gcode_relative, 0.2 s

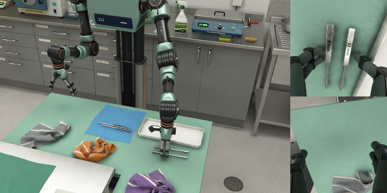R 399 -204 958, 0 0 -100, 0 100 0, 126, tips 0 -75 146, 12 74 147, -12 74 147. L 557 456 867, 0 0 -100, -98 -17 0, 61, tips 0 40 145, 12 -38 147, -12 -39 146. Base. Camera 1621 732 1884, -79 -28 -55, -35 94 1

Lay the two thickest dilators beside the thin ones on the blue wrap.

T2 G91 G1 X0.0 Y0.0 Z0.0 A0.0 B0.0 C0.0 S56.8
T2 M100 (thumb) 0.0 -4.3 0.0
T2 M100 (index) 0.0 4.6 -0.2
T2 M100 (middle) 0.0 4.4 0.0
